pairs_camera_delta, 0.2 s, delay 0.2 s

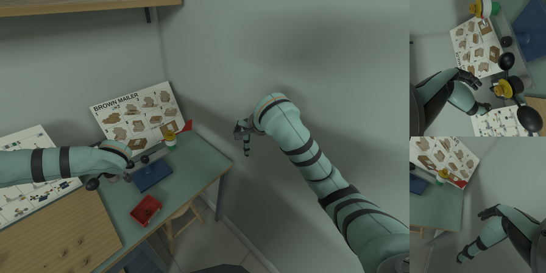R 120 18 542, -1 73 68, -18 -67 72, 81, tips 13 -10 103, 18 89 104, 3 90 105. L -346 71 573, -75 44 49, -8 68 -73, 41, tips 13 -12 104, 20 -66 105, 5 -67 105. Base. Camera 684, 1 -73 -68

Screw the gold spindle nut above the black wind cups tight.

R: position x=+0 y=+0 z=+0 thumb thumb_x=+0 thumb_y=+0 thumb_z=+0 | L: position x=+31 y=+0 z=-41 rotation rx=-0.8 ry=+7.0 rz=-7.3 grip=-1 thumb thumb_x=+0 thumb_y=-1 thumb_z=+0 index index_x=+0 index_y=+0 index_z=+0 middle middle_x=+0 middle_y=+1 middle_z=+0 | base forward=+0 left=+0 turn_left=+0.0
